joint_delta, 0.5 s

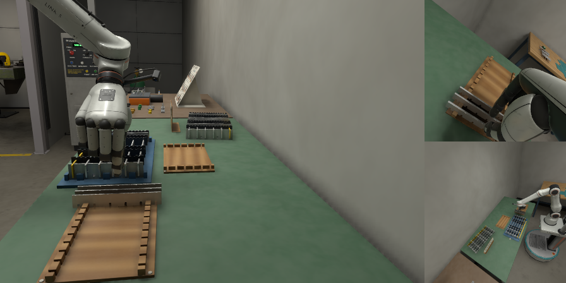R joints -1 14 117 -61 77 104, 515 -121 85, 0 1 -100, -20 -98 -1, 1, tips 21 50 177, 23 83 179, 9 62 105, -14 58 94, -30 55 84. Torso joints 524. Base. Camera 482 -863 344, 33 91 -26, 94 -34 2

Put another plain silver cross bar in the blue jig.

R566511514483435503499t500500500i500500500m500500500r500500500l500500500 B500500500
